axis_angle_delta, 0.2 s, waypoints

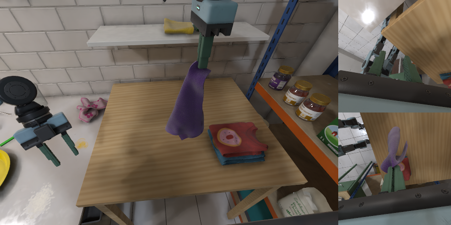R 477 -123 1232, 0 0 -100, 100 3 0, 2. L 405 273 990, -38 -28 -88, 60 -80 -1, 41. Base. Head -6 45. Camera 153 -11 1393, 71 -7 -70, -10 -99 0

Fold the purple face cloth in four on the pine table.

right position: -0.1 0.3 0.1; rotation: 0.22 -0.52 -0.83 0.5; gripper: 0.1
left position: -0.1 0.2 0.0; rotation: -0.76 -0.37 0.52 0.4
